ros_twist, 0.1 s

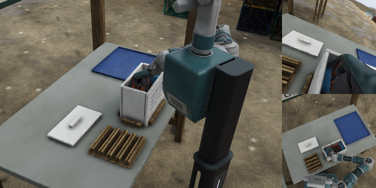R 411 -16 187, -9 22 -97, 94 34 -1, 42, tips 15 8 124, 21 90 126, 6 41 64, -10 38 59, -21 38 55. Base. Camera -558 764 1063, 63 -52 -58, -61 -79 4

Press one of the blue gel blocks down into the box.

twist: {linear: {x: -0.005, y: 0.012, z: 0.001}, angular: {x: 0.03, y: 0.01, z: 0.24}}
gripper: {position: 0.044}
thumb: {thumb_x: -0.007, thumb_y: -0.024, thumb_z: 0.005}
index: {index_x: 0.000, index_y: 0.000, index_z: 0.000}
middle: {middle_x: 0.000, middle_y: 0.000, middle_z: 0.000}
ring: {ring_x: 0.000, ring_y: 0.000, ring_z: 0.000}
little: {little_x: 0.000, little_y: 0.000, little_z: 0.000}
cmd_vel: {linear: {x: 0.001, y: 0.001}, angular: {z: 0.01}}
